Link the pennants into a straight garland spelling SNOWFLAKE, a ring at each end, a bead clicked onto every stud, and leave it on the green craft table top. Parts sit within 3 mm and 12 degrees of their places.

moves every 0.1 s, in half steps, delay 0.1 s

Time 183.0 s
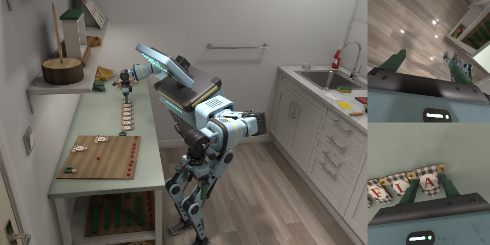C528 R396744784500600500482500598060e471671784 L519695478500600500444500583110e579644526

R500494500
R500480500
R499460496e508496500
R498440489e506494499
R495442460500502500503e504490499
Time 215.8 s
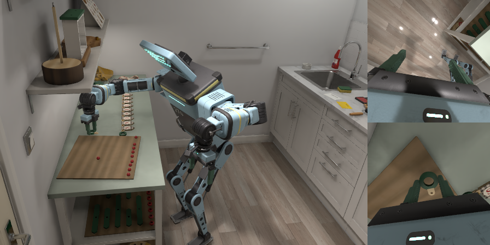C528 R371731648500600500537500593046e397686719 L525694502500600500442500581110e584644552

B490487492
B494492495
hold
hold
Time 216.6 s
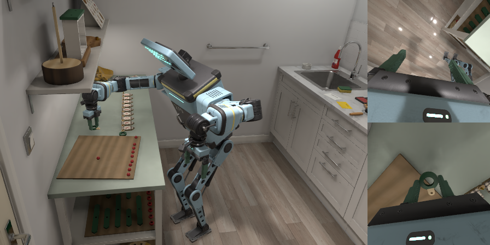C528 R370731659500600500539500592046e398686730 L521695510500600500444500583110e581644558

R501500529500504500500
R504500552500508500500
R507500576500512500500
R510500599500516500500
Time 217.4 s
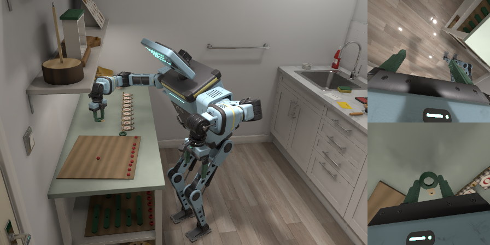C528 R372731689500600500554500584046e402687759 L521695510500600500444500583110e581644558

R510500624500520498500e552480601
R510500624500520498500
R510498624500520500500
R510498622500520500500
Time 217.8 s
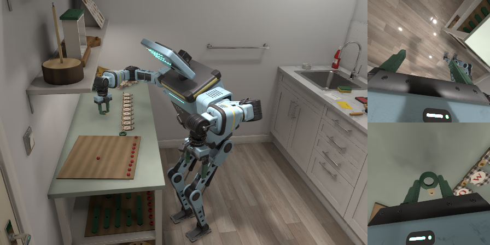C528 R373731715500600500566500575046e413683781 L521695510500600500444500583110e581645558

R510500624502518499500
R510500622502518500500
R510498622500520500500
R510498622500520500500
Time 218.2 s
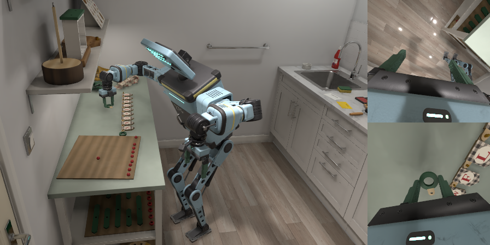C528 R375731741500600500576500565046e428678797 L521695510500600500444500583110e581645558

R510500622500520500500
R510500624502520500500
R510498624502520500500
R510498622500520498500e554488523
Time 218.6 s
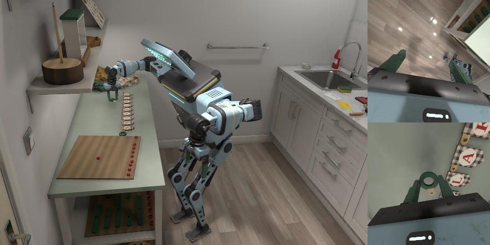C528 R376731768500600500585500553046e442672807 L521695510500600500444500583110e581645558

R510498622500520500500
R510500622500518500500
R512500624502518500500
R512500624502520500500
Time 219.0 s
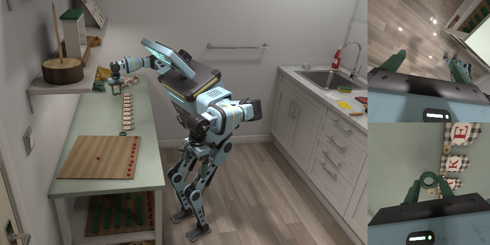C528 R378731794500600500591500540046e452669811 L521694510500600500444500583110e581644558

R510500622502520500500
R511500620500520500500
R511502618500520500500e496508499
R509518593502514500500e488518499
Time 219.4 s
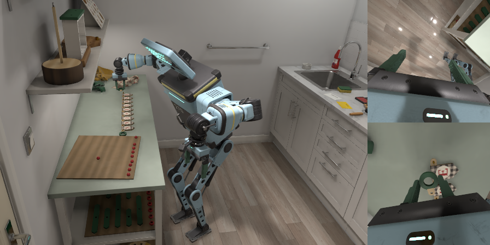C528 R379731820500600499596500526046e456668812 L521695510500600500444500583110e581644558

R504534563502510500500e486518497
R501538531e488510497
R500532510
R500518500
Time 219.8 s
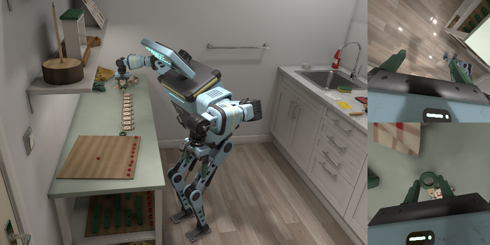C528 R380736835500600500598500518046e453671812 L521694510500600500444500583110e581644558

hold
hold
R500500500
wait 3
R499506498
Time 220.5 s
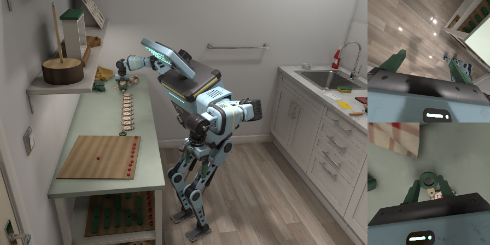C528 R380739835500600500598500518046e453671812 L521695510500600500444500583110e581644558

R499512496
R499516496
R500516498
R502516500
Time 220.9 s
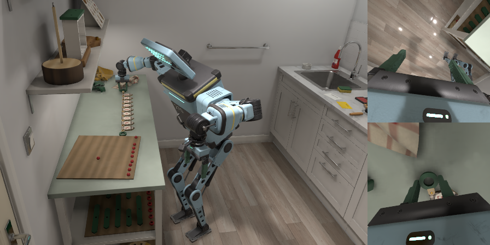C528 R380741835500600500598500518046e452672811 L521695510500600500444500583110e581644558

R500514500
R500508500
hold
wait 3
R500502500500500500513
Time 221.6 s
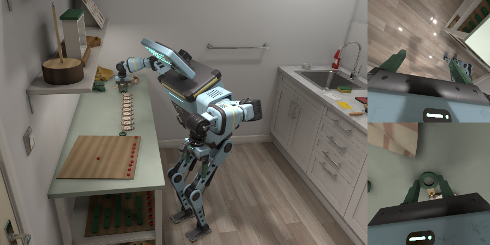C528 R380743835500600500598500518046e452672811 L521695510500600500444500583110e581644558

hold
hold
hold
R500492500
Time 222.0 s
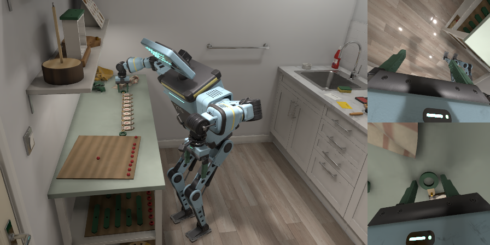C528 R380744835500600500598500518059e452672811 L521695510500600500444500583110e581644558

R500480500
R501460496500498500500
R499438487500496500500
R496440456500488500473
